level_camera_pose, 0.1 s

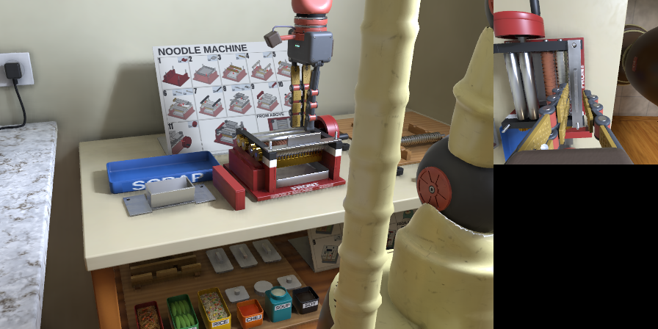R 122 273 906, 0 100 -1, 40 -1 -92, 22. Camera 432, 0 38 92, 100 0 0
R531568476500600499540499408022

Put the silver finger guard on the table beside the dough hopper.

hold
